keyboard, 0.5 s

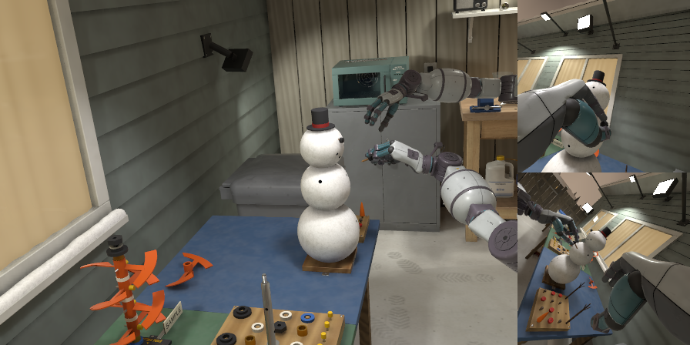R 424 559 2143, -53 83 -17, -55 -50 -67, 78, tips 21 9 153, 30 107 154, 6 107 154. L 340 589 1807, -79 28 55, 56 71 43, 4, tips 21 -41 153, 24 -75 155, 9 -56 79. Base. Camera 914, -3 32 95, 99 10 0

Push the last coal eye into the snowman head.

R> x1 L> a16 r78 s71 i13 q9 j12 x4
